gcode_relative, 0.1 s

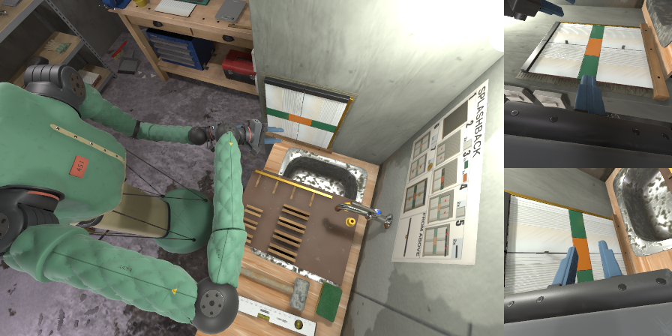R 810 50 286, 89 10 -45, -32 -56 -76, 33. L 657 171 194, 98 -6 17, 17 16 -97, 0. Base. Camera 735 -379 1053, -5 38 -93, 99 -12 -10

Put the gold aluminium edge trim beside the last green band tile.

T1 G91 G1 X0.1 Y-9.1 Z-11.5 A-3.9 B2.2 C0.1 S33.0
